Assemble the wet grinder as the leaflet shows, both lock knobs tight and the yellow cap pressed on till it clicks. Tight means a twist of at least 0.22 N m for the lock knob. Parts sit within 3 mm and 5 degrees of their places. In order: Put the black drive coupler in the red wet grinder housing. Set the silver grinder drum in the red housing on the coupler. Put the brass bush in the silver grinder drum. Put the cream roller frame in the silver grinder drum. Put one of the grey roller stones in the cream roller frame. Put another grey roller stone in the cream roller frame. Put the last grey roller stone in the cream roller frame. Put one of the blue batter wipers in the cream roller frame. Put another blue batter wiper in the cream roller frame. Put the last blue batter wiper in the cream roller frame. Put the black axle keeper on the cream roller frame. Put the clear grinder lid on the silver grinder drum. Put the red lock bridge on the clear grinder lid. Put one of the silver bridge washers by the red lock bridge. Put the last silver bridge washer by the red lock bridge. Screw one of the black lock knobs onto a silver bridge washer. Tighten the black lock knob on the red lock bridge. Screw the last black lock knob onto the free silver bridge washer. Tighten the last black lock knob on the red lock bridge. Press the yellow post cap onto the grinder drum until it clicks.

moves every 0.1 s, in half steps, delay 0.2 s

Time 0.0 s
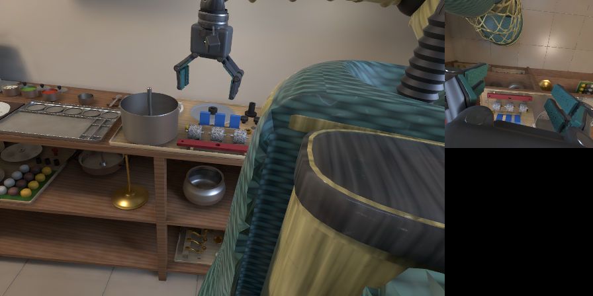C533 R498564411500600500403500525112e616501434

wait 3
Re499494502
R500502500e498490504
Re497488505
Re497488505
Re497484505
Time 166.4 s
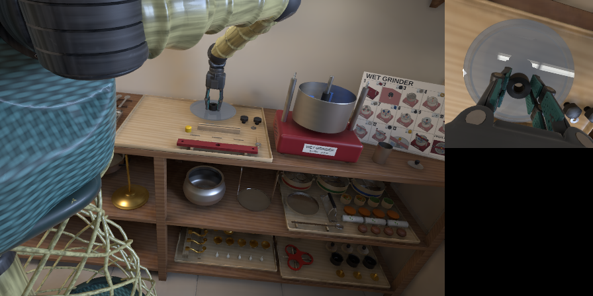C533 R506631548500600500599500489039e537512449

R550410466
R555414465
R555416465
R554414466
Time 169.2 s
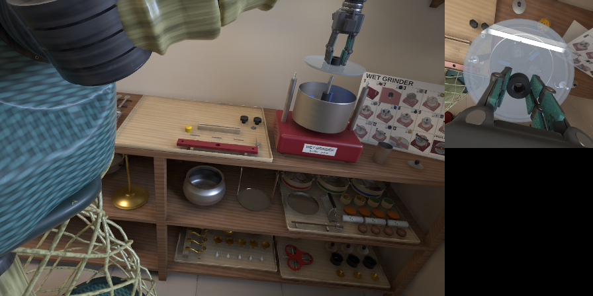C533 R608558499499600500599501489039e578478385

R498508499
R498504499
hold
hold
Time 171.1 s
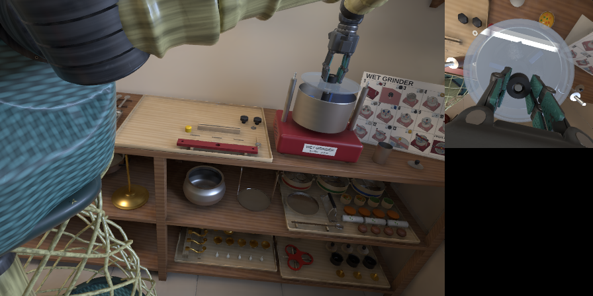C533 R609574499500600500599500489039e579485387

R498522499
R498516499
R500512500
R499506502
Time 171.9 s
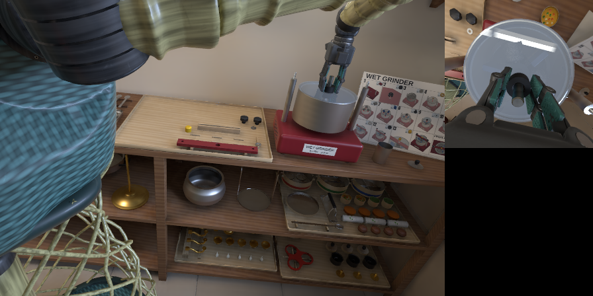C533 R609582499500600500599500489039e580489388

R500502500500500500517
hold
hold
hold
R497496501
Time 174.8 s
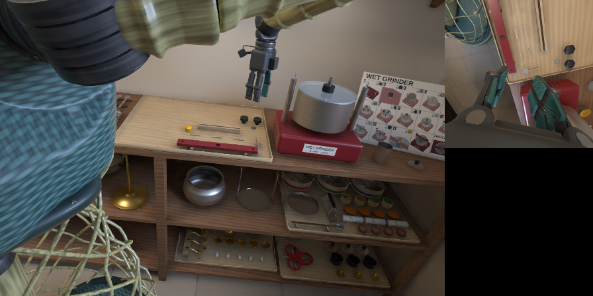C533 R539590480501600500552500586050e581483380

R432564480502464501500
R431564482500466500500
R437568483500470500500
R449570486499474502500
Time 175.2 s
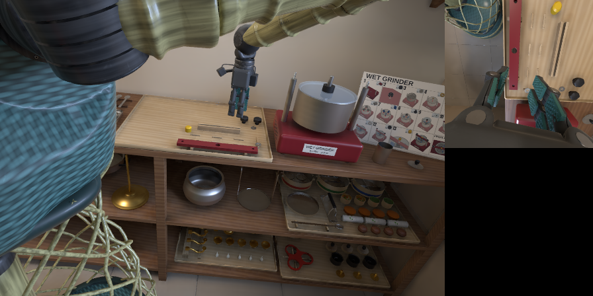C533 R524605476500600500526500596050e580489388

R465564490499482502500
R480554495502490501500
R490542497e502532510
R496528500500498500500
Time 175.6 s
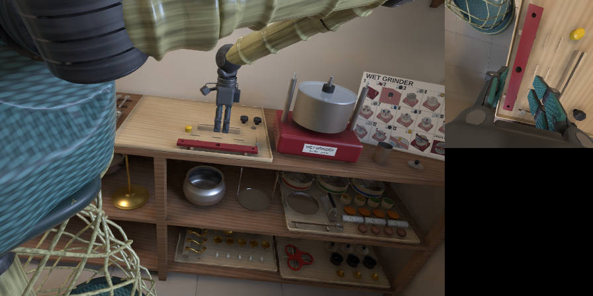C533 R512620473500600499507501600050e578496397

R498520499
R498514499
R500508500
R500506500
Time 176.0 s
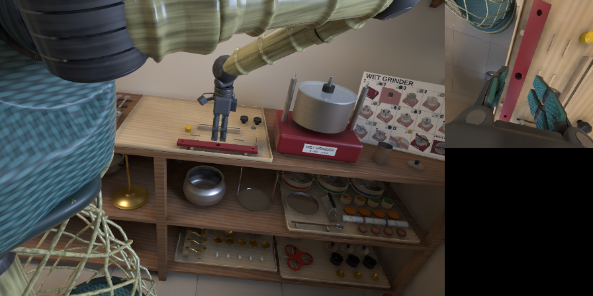C533 R511627473500600500505500600050e577501400

hold
hold
hold
hold
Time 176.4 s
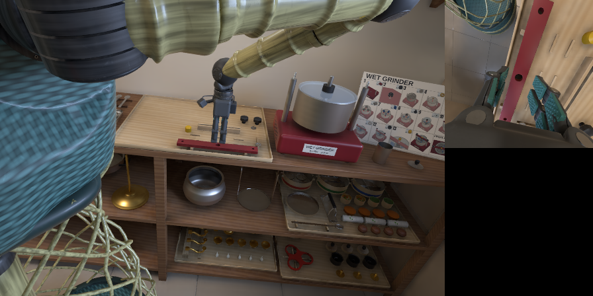C533 R511629473500600500505500600050e577502400

hold
R500512500
R500526500502502501500
R500530500
R500528500
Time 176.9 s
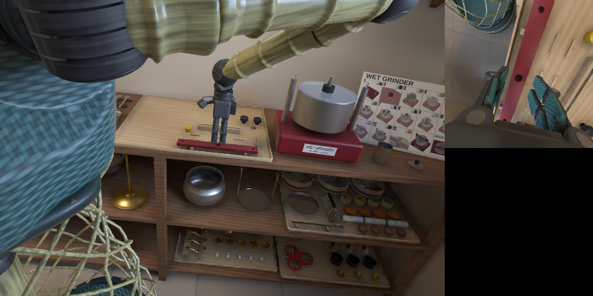C533 R511630473500600500505500600050e577503400

R497522501
R498516499
R500510500
R500506500
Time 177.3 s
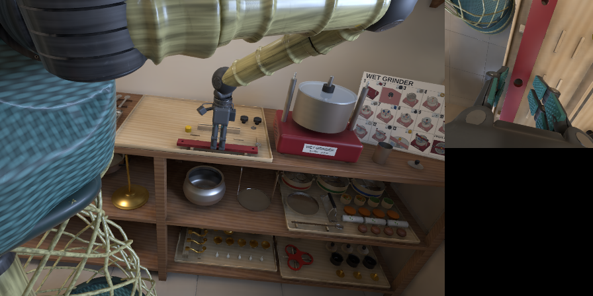C533 R511636473500600500506500600050e577507402

hold
hold
R498500499500500500460
R500500500500500500460
R500500500500500500460
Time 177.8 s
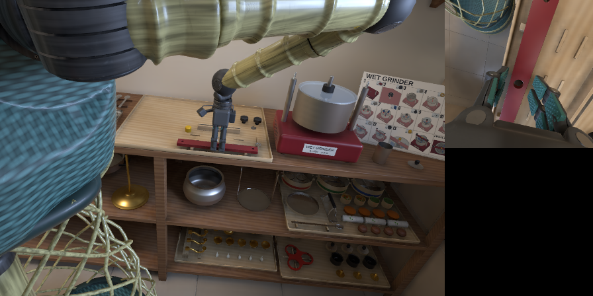C533 R511637473500600500506500600050e577508402

R499500502500500500490
R499500502500500500490
R500500500500500500490
hold
hold
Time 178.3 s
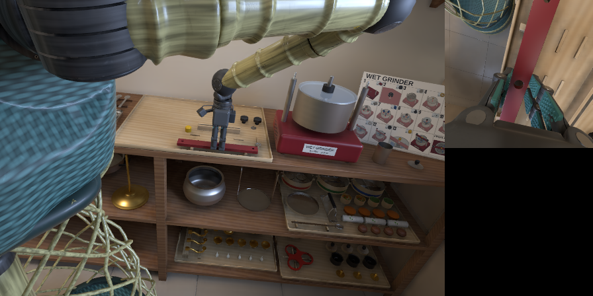C533 R511637473500600500506500600034e577508402

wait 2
R500484500
R503464499
R512440497
R526422493e512454457
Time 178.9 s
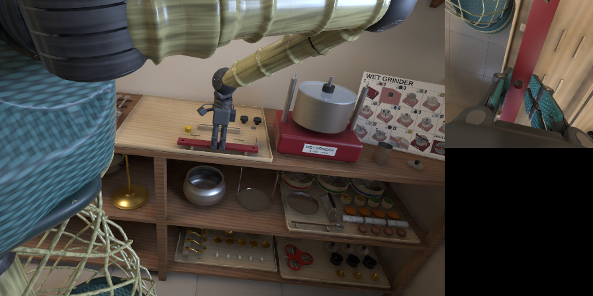C533 R512635473500600501506499600034e577507402

R549418491e520454436
R567424486
R578430487500502500500
R581436484498502499500
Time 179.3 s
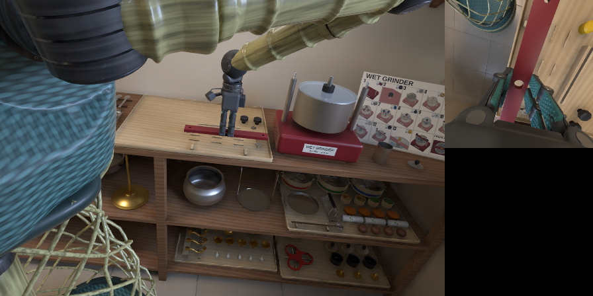C533 R519619471500600501506499600034e580497392

R583438485
R583436485498502499500
R583436485
R583438485
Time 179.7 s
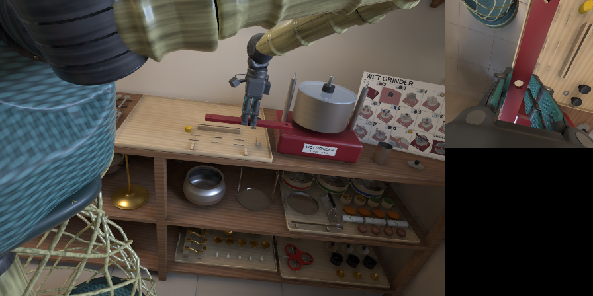C533 R537605467499600500507500600034e584489375

R584438488e507488436
R586438493499502497500
R586442502
R586446511
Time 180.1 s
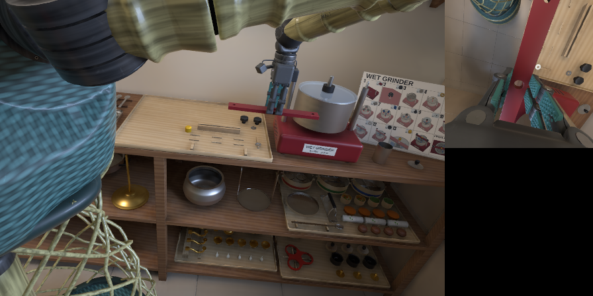C533 R556591464499600500508500600034e586485360

R590450517500502500500
R591452522
R590454530501502498500
R589458537
